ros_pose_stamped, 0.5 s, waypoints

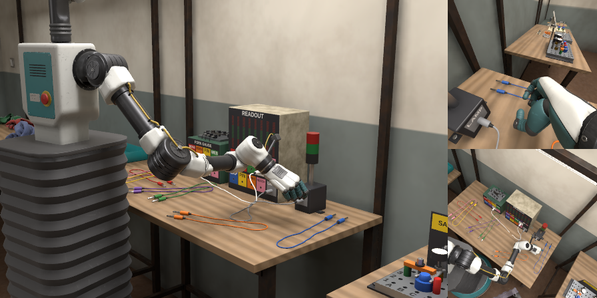R 410 -614 933, 50 -10 -86, -20 -98 0, 13, tips 17 27 107, 17 66 108, 6 43 74, -10 40 66, -21 39 59. Base. Camera -1013 -1357 1435, 79 58 -21, 59 -81 0
pose: {position: {x: 0.4102, y: -0.6140, z: 0.9329}, orientation: {x: 0.959, y: -0.098, z: 0.264, w: 0.026}}
gripper: {position: 0.0126}
thumb: {thumb_x: 0.0174, thumb_y: 0.0273, thumb_z: 0.1068}
index: {index_x: 0.0175, index_y: 0.0665, index_z: 0.1075}
middle: {middle_x: 0.0064, middle_y: 0.0433, middle_z: 0.0740}
ring: {ring_x: -0.0098, ring_y: 0.0401, ring_z: 0.0663}
little: {little_x: -0.0211, little_y: 0.0394, little_z: 0.0591}
base: {forward: 0.0000, left: 0.0000, turn_left: 0.000}

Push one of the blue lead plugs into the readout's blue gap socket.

pose: {position: {x: 0.4086, y: -0.6150, z: 0.9336}, orientation: {x: 0.960, y: -0.098, z: 0.263, w: 0.026}}
gripper: {position: 0.0128}
thumb: {thumb_x: 0.0172, thumb_y: 0.0266, thumb_z: 0.1066}
index: {index_x: 0.0175, index_y: 0.0663, index_z: 0.1075}
middle: {middle_x: 0.0064, middle_y: 0.0431, middle_z: 0.0734}
little: {little_x: -0.0216, little_y: 0.0395, little_z: 0.0584}
base: {forward: -0.0126, left: -0.0451, turn_left: -0.002}
